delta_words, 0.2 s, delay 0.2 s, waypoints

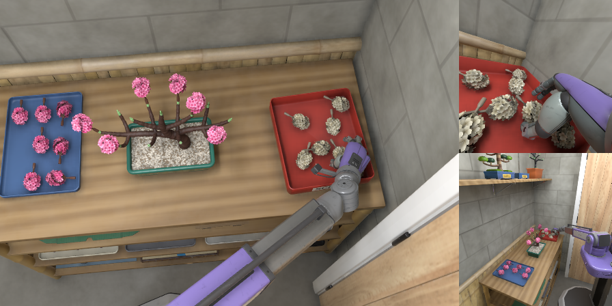R 327 1274 550, -7 89 46, 58 -33 74, 59, tips 15 9 122, 24 82 123, 6 83 124, -8 29 68, -17 31 58. Base. Camera 2053, 0 92 39, 100 0 0

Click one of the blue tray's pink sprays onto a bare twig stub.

R left 30 up 70 away 20 tipaway 0 open 12t500496499i500508499m500508499r499503508l500500510 B500500500
